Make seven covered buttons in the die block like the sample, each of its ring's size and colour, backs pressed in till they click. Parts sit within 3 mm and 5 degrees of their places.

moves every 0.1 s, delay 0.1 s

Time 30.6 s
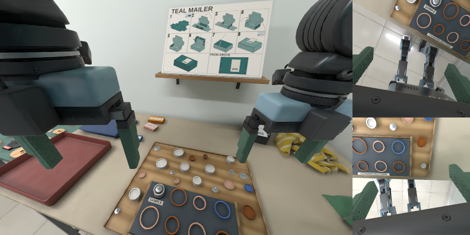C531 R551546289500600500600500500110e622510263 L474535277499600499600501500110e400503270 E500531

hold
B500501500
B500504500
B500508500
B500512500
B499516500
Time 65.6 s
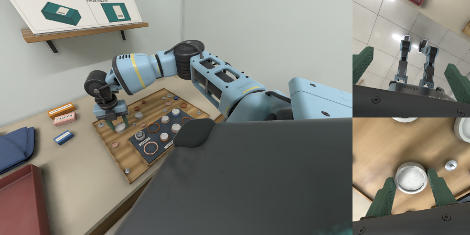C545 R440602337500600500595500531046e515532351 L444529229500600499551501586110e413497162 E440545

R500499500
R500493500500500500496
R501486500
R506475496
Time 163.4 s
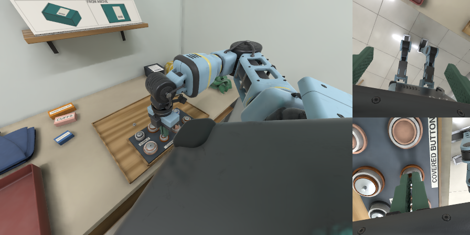C545 R492596323499600500576501435005e561534358 L444530229500600499551501586110e413497162 E440545

R501500500
R501495500
R500493500
R500493500
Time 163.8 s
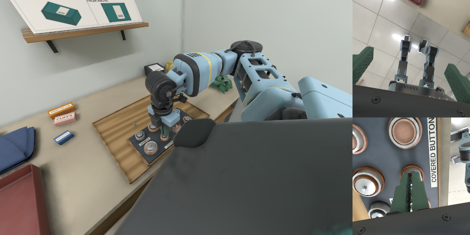C545 R493595323500600500576500435005e562533358 L444529229500600499551501586110e413497162 E440545

hold
hold
hold
R500503500
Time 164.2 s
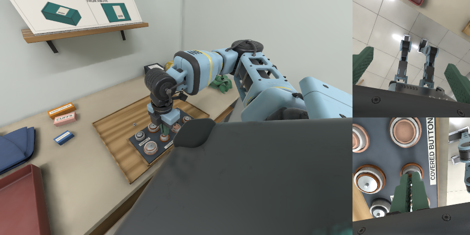C545 R493594323500600500576500435005e562533358 L444529229500600499551501586110e413497162 E440545

R500507500
R500507500
R499504500
hold
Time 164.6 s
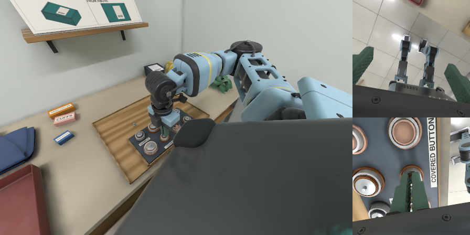C545 R493596323500600500576500435005e562534358 L444529229500600499551501586110e413497162 E440545

R500501500500500500510
R500501500500500500509
hold
hold
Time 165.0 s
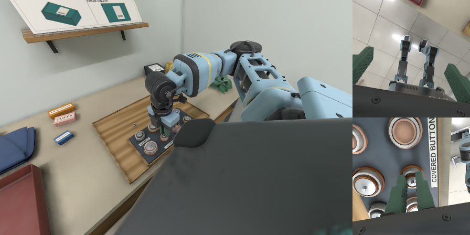C545 R493596323500600500576500435014e561534358 L444529229500600499551501586110e413497162 E440545

R500499500
R500494500
R498488502e500493499
R486484508e490488500
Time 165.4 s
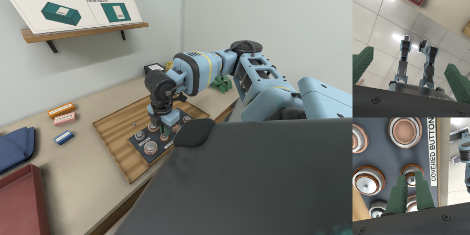C545 R493594323500600500576500435014e561533358 L444529229500600499551501586110e413497162 E440545

R471484515
R461491520
R456497524500500500503
R454499525
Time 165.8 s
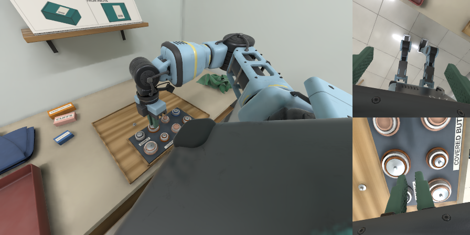C545 R479589330500600500576500435014e553529358 L444529229500600499551501586110e413497162 E440545

R454500525e463494497
R457503523
R462506520
R474509514
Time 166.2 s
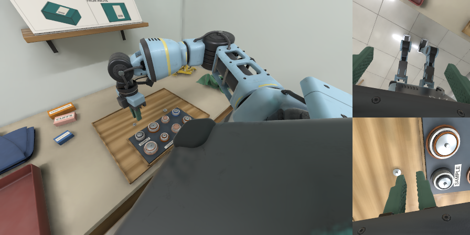C545 R460590341501600500576500435017e537527357 L444529229500600499551501586110e413497162 E440545

R488511507
R496508503
hold
hold
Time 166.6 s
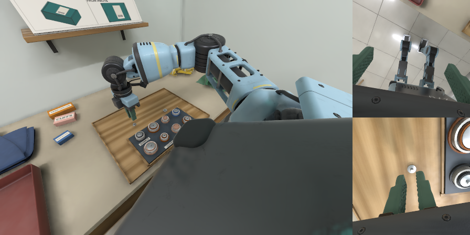C545 R455593343500600500576500435017e530529356 L444529229500600499551501586110e413497162 E440545

hold
R501506500
R501512500
R500518500
R500521500
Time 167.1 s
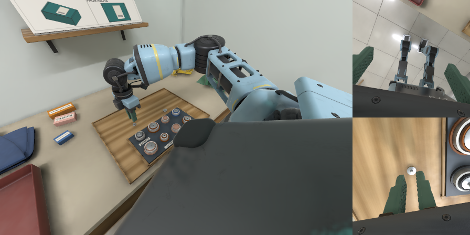C545 R455596343500600500576500435017e531530356 L444529229500600499551501586110e413497162 E440545

R500517500
R500511500
hold
R500501500
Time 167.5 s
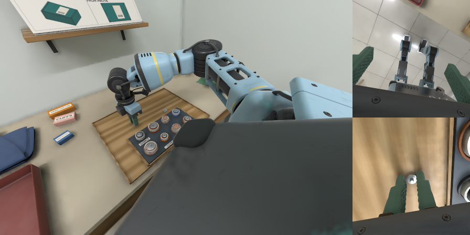C545 R455603343500600500576500435017e530533356 L444529229500600499551501586110e413497162 E440545

R500500500499500500483
hold
R500500500500500500500
hold
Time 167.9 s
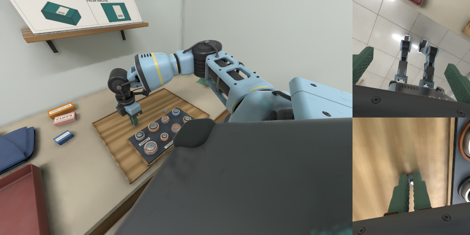C545 R455603343500600500576500435006e530533356 L444529229500600499551501586110e413497162 E440545

R500499500
R500494500
R501486500
R506474500e507487501
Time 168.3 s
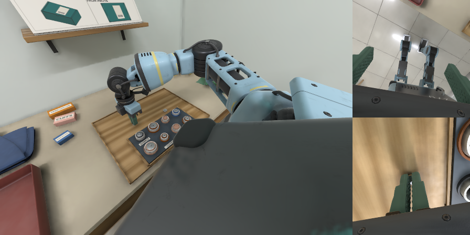C545 R455601343500600500576500435005e530533356 L444529229500600499551501586110e413497162 E440545

R513466501e515484501
R528472504e530490504
R543485506e542499505
R550493507e551504504
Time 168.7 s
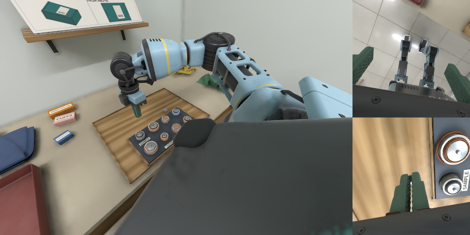C545 R464589345500600500576500435005e538528357 L444529229500600499551501586110e413497162 E440545

R551500506e552509501
R547502506e548510498
R542505505e541511495
R529506504e529506495
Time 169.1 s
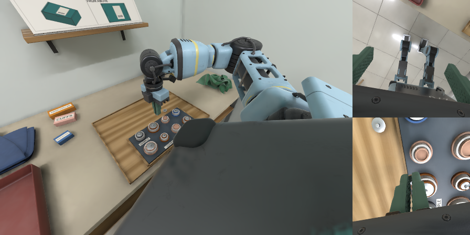C545 R485589347499600500576500435005e560532358 L444530229500600499551501586110e413497162 E440545

R515507502
R505504501
hold
R500501500
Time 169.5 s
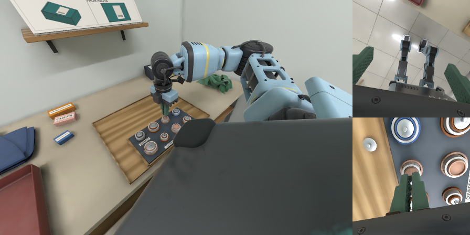C545 R492591348500600500576500435005e569533356 L444529229500600499551501586110e413497162 E440545

hold
hold
R500503500
R500507501
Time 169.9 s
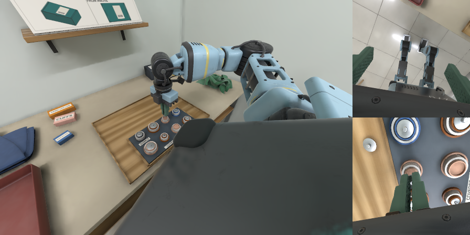C545 R492592348500600500576500435005e569533356 L444529229500600499551501586110e413497162 E440545

R500508501
R500508500
R500506500
R500504500
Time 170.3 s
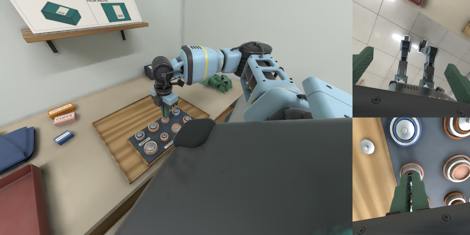C545 R492595348500600500576500435005e569534356 L444529229500600499551501586110e413497162 E440545

R500506500
R500510500
R500514500
R501517500
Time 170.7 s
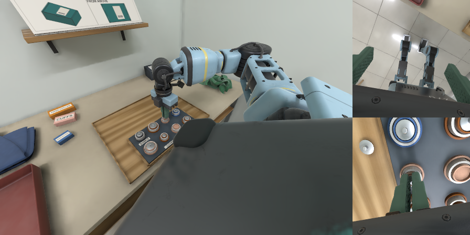C545 R492596349500600500576500435005e568535357 L444529229500600499551501586110e413497162 E440545

R501517500
R501516500
R501511500
R501505500
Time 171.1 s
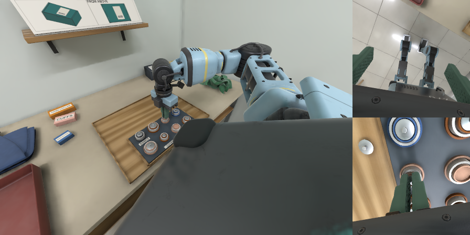C545 R491596349499600500576501435005e568535357 L444529229500600499551500586110e413497162 E440545

R501500500500500499500
R501495500
R501493500
R500494500
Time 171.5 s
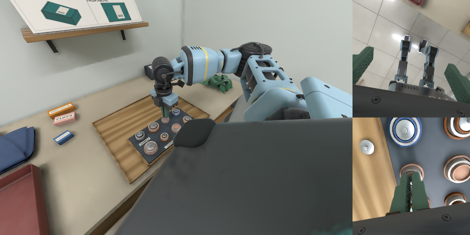C545 R492595348500600500576500435005e569535356 L444529229500600499551501586110e413497162 E440545

R500497500
hold
hold
R500503500
R500506500
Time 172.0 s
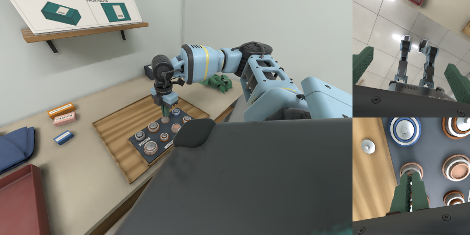C545 R492594348500600500576500435005e569534356 L444529229500600499551501586110e413497162 E440545

R500506500
R500504500
R500502500
R500501500500500500510
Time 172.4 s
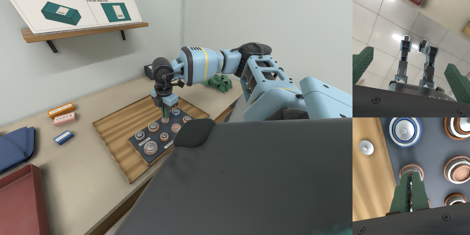C545 R492596348500600500576500435005e569535356 L444529229500600499551501586110e413497162 E440545

R500501500500500500509
hold
hold
R500499500
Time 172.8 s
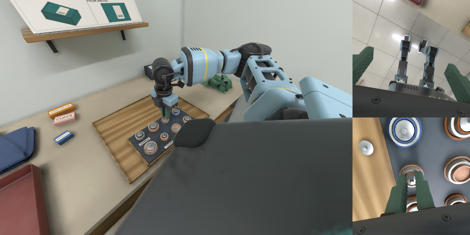C545 R492596348500600500576500435014e569535356 L444529229500600499551501586110e413497162 E440545

R500494500
R499487503
R498484517
R497484533
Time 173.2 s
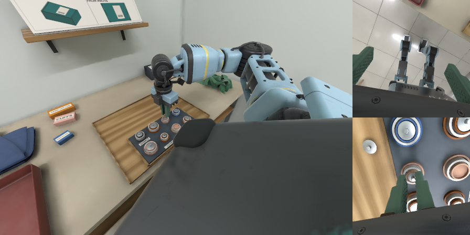C545 R492592349500600500576500435014e569534356 L444529229500600499551501586110e413497162 E440545

R496493542
R495503542500500500503
R497509530e494498501
R499510514
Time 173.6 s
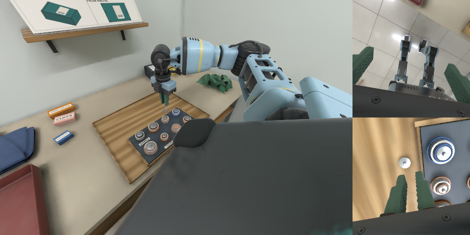C545 R490591367500600499576499435017e567534357 L444529229500600499551501586110e413497162 E440545

R499507505
hold
hold
hold
hold
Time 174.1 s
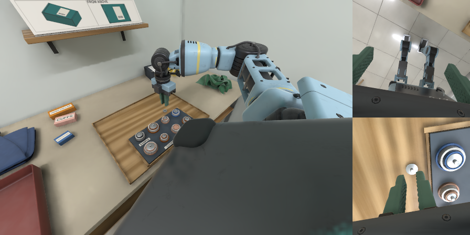C545 R490594369500600500576500435017e566535357 L444530229500600499551501586110e413497162 E440545

hold
R500506500
R500512499
R501518499
R500521500
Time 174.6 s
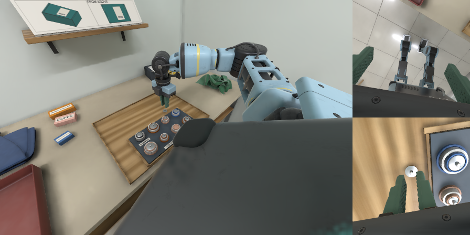C545 R490598369500600500576500435017e566535357 L444530229500600499551501586110e413497162 E440545

R500517500
R499510500
R500505500
hold
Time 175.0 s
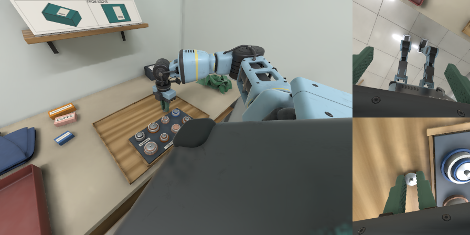C545 R490604369500600500576500435017e565537357 L444530229500600499551501586110e413497162 E440545

hold
R500500500500500500483
hold
hold
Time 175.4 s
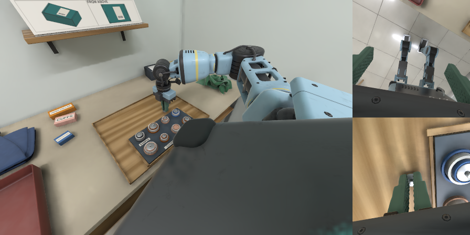C545 R490604369500600500576500435006e565537357 L444530229500600499551501586110e413497162 E440545

hold
R500499500
R500493500
R500486499
R502474495
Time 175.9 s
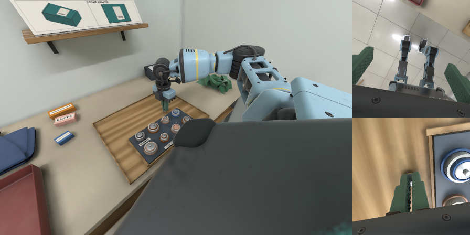C545 R490602369500600500576500435005e565537357 L444530229500600499551501586110e413497162 E440545

R506466488
R513473474
R518485461
R520494454
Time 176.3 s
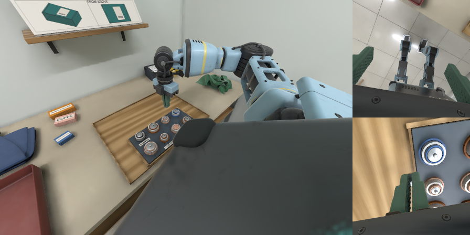C545 R494590360500600500576500435005e570535356 L444530229500600499551501586110e413497162 E440545

R521500453
R520503455
R517504461
R512507472
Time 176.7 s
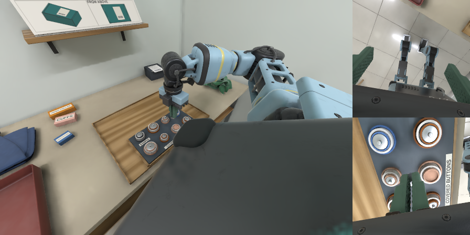C545 R502590341500600500576500435005e578537354 L444530229500600499551501586110e413497162 E440545

R507508485
R503505494
hold
hold
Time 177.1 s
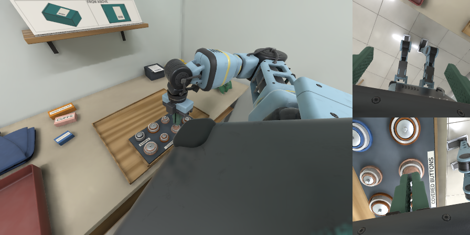C545 R505592334500600500576500435005e580538353 L444530229500600499551501586110e413497162 E440545

R499504500
R499508500
R500509500
R500508500
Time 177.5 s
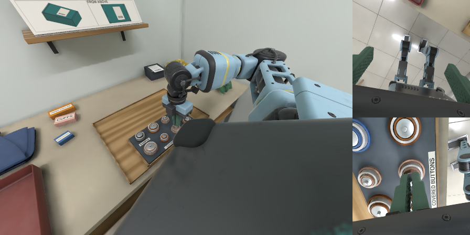C545 R505594334500600500576500435005e580538353 L444530229500600499551501586110e413497162 E440545

R500505500
R500503500
R500506500
R500510500
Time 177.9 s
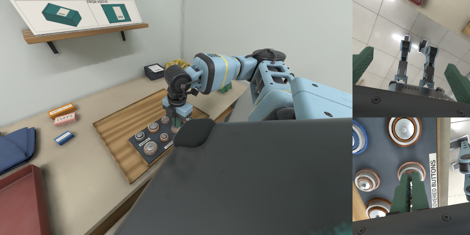C545 R505596334500600500576500435005e580538353 L444530229500600499551501586110e413497162 E440545

R500514500
R500517500
R500517500
hold
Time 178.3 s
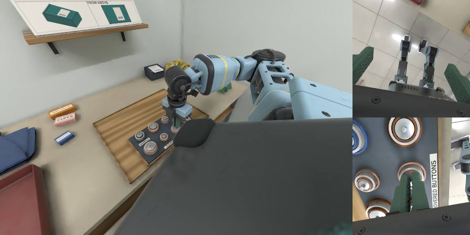C545 R504597335499600501576501435005e580539354 L444530229500600499551500586110e413497163 E440545

R500511500
R501506500
R501500500
R501495500
R500493500
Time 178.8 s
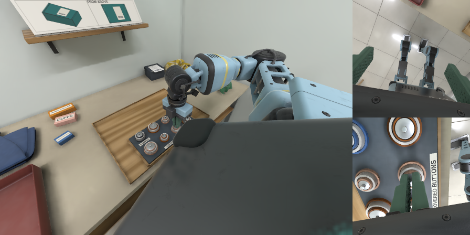C545 R505597334500600500576500435005e580539353 L444530229500600499551501586110e413497162 E440545

R500494500
R500497500
hold
hold
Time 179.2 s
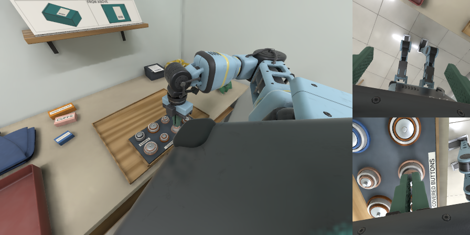C545 R505594334500600500576500435005e580538353 L444530229500600499551501586110e413497162 E440545

R500503500
R499506500
R499506500
R500504500
hold
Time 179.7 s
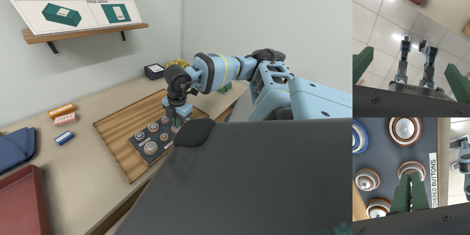C545 R505596334500600500576500435005e580538353 L444530229500600499551501586110e413497162 E440545

R500501500500500500510
R500501500500500500509
hold
hold
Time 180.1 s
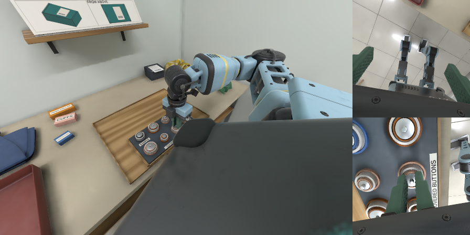C545 R505597334500600500576500435014e580539353 L444530229500600499551501586110e413497162 E440545

R500500500
R500494500
R500485500
R498470498
R495459496
